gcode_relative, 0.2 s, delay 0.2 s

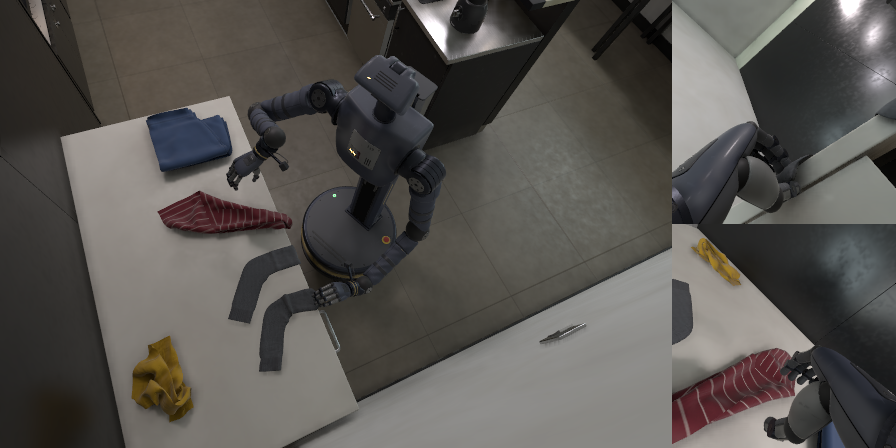R 453 -257 963, 15 -7 -99, 96 -24 17, 61, tips 15 9 124, 21 85 126, 4 85 125, -13 86 122, -28 88 109. L 542 196 782, 89 -41 -20, -19 7 -98, 16, tips 16 -23 125, 20 -52 121, 4 -55 121, -12 -61 122, -27 -63 109. Base. Camera 874 382 2252, -38 -20 -90, -67 74 11

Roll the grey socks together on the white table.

T1 G91 G1 X0.0 Y0.0 Z0.0 A0.0 B0.0 C0.0 S60.6
T2 G91 G1 X0.0 Y0.5 Z-0.8 A0.0 B0.0 C0.0 S0.0
T2 M100 (thumb) 0.5 -1.2 -0.8
T2 M100 (index) 0.0 1.6 -0.2
T2 M100 (middle) -0.1 2.4 -0.5
T2 M100 (ring) 0.0 2.4 0.0
T2 M100 (little) 0.0 2.4 0.0
